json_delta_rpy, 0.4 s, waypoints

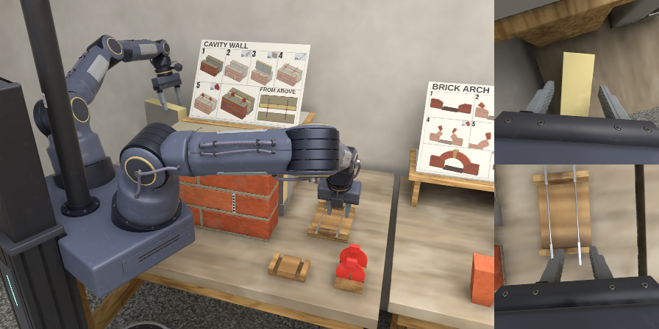R 535 -387 102, 34 15 -93, 39 -92 0, 39. L 615 444 229, 0 -24 -97, -100 -2 0, 69. Base. Camera -399 -891 766, 66 61 -44, 67 -74 -2

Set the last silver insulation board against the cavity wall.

{"right": {"position": {"x": 0.0, "y": 0.0, "z": -0.1}}, "left": {"position": {"x": 0.9, "y": -2.0, "z": -16.9}}, "base": {"forward": 0.2, "left": 0.1, "turn_left": 0.0}}
